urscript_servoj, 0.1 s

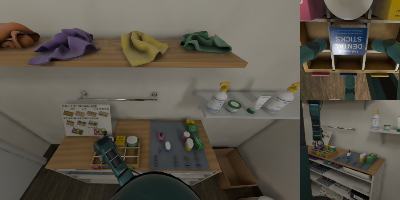R joints -52 13 92 12 -67 162, 337 357 98, 1 0 -100, -36 -93 0, 82, tips 0 -51 152, 42 24 153, -42 24 152. Torso joints 765. Base. Head 8 44. Camera 111 11 884, 71 10 -69, 14 -99 0
servoj([-0.9043, 0.2216, 1.6114, 0.2026, -1.1618, 2.8223])
rq_move(114)
set_thumb([0.000, -0.051, 0.152])
set_index([0.042, 0.024, 0.153])
set_middle([-0.042, 0.024, 0.152])
set_torso([0.765])
set_base([0.000, 0.000, 0.0000])
set_head([0.1392, 0.7667])

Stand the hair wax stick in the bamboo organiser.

servoj([-0.8831, 0.2177, 1.6343, 0.2206, -1.1940, 2.7868])
rq_move(122)
set_thumb([0.000, -0.046, 0.152])
set_index([0.039, 0.022, 0.153])
set_middle([-0.039, 0.022, 0.152])
